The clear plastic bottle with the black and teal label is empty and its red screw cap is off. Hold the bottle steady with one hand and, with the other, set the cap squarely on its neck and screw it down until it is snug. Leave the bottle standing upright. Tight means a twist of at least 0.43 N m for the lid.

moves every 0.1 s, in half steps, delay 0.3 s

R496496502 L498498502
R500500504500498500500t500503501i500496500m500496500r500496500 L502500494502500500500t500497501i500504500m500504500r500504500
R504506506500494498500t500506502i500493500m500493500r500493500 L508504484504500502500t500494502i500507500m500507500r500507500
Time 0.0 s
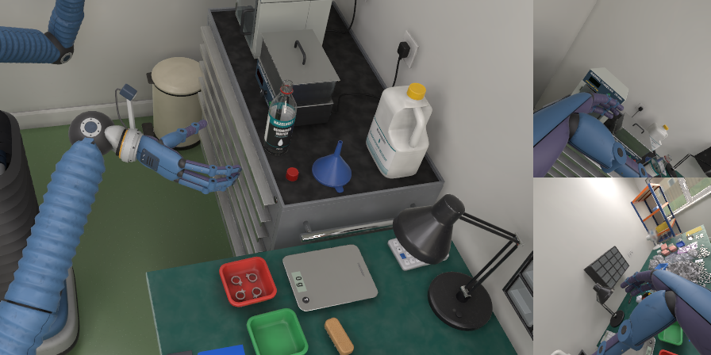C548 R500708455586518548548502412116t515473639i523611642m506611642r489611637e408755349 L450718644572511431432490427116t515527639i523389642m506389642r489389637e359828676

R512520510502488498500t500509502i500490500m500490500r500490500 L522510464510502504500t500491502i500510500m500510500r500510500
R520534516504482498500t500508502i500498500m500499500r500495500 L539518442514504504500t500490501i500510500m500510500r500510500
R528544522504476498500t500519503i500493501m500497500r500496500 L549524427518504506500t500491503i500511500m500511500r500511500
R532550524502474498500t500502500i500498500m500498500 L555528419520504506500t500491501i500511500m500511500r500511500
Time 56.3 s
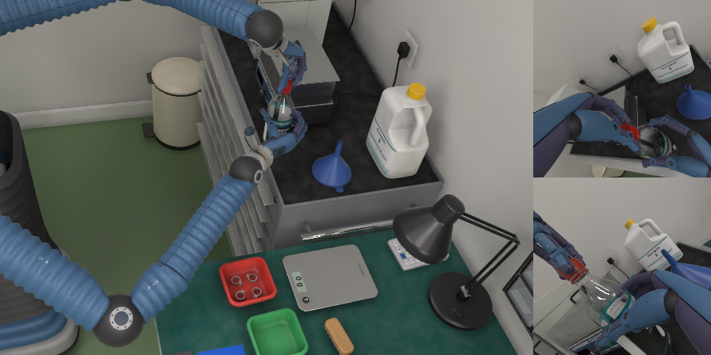C548 R543781562496500600600500504071t514496645i523582643m506583643r489584638e451804411 L543752559500600500431500428035t515480644i523432642m506428642r490439638e429720618

L492498506498546500500t502470496m500517495
L492498504498550500500i497522492r500506498
L494498504498550500500m500517494r500506498
L494498502498548502500e492520530
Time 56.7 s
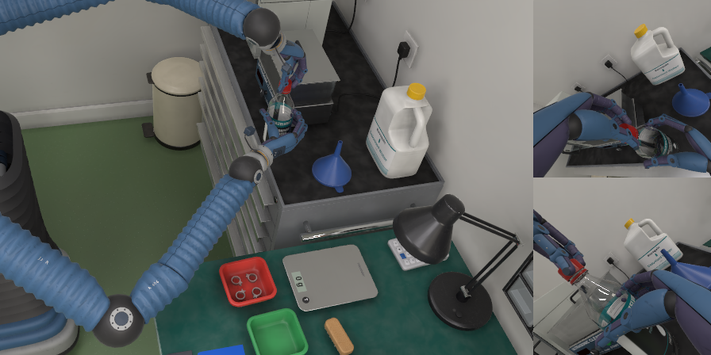C548 R543781562496500600600500504071t514496645i523582643m506583643r489584638e451805412 L542752559500600501422501438028t515474646i523434642m506428643r490436638e427720622

L494498504498548502500
L492498504498548502500
L494498506498548500500
L494498506498550500500
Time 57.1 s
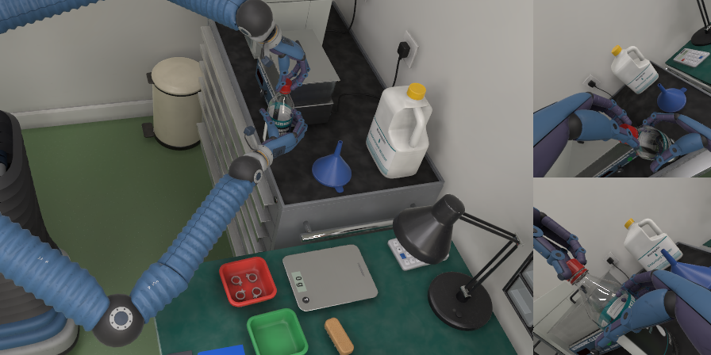C548 R543781562496500600600500504071t514496645i523582643m506583643r489584638e451805411 L542752560500600501405501470027t515474646i523435642m506429643r489438637e425723631

L494498506498550502500e498528514
Re502490502 L494498506498548502500
L494498504498548502500
L496510508500548502500
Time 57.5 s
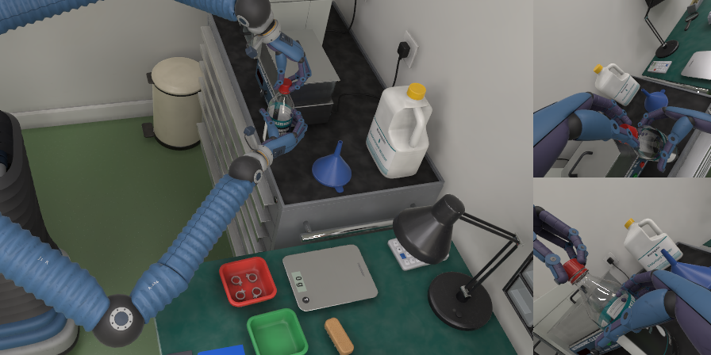C548 R542781562496500600600500504071t514496645i523582643m506583643r489584638e451805411 L541752560501600501400501506027t516474646i523435642m506429643r489438637e423729638

L498496506500548502500
L496498506500548502500e510524486
L496498506500548502500
L496498506500548502500
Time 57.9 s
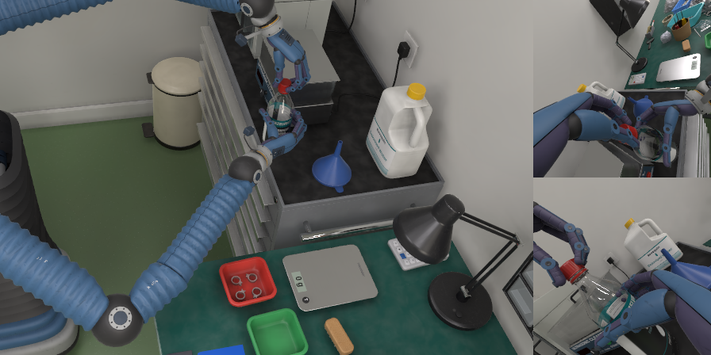C548 R542781562496500600600500504072t515495645i523582643m506583643r489584638e451804411 L540752561501600500409501541027t515474646i523436642m506429642r489438637e423734640

L498498506500550502500t499469496i497520493r500501500
Rm499492498r501494499 L496498506500548502500
L496498506500542502500m501515495r500498501
L496500504500538502500t496470495
